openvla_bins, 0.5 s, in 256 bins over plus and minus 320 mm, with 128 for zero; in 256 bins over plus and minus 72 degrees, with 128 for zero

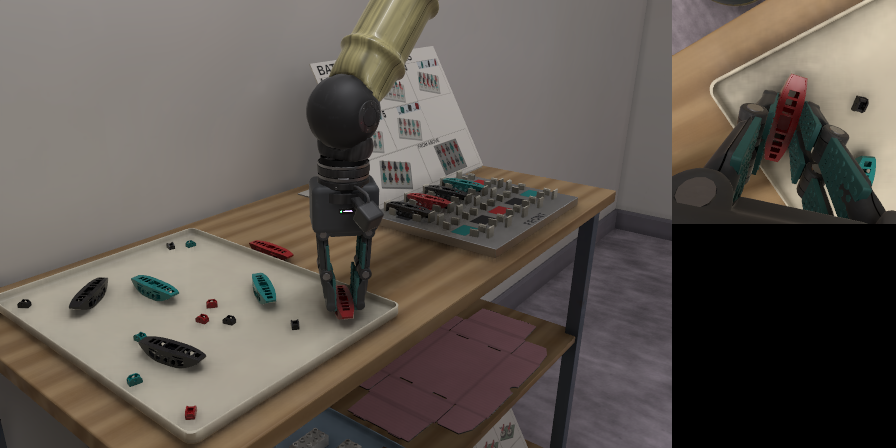R 10 85 835, 0 94 35, -99 4 -11, 23. Base. Camera 411, -1 -93 -35

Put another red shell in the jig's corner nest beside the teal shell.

128 119 125 128 127 128 0 128 128 128
